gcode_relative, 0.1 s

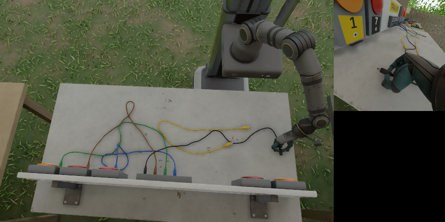R 567 135 21, 53 0 -85, 1 -100 0, 2, tips 14 27 90, 16 47 91, 6 36 58. Base. Camera 789 -312 1120, -33 -5 -94, -6 100 -4

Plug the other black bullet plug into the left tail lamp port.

G91 G1 X0.0 Y0.0 Z0.0 A0.0 B0.0 C0.0 S0.0
M100 (middle) 0.0 0.0 -1.4
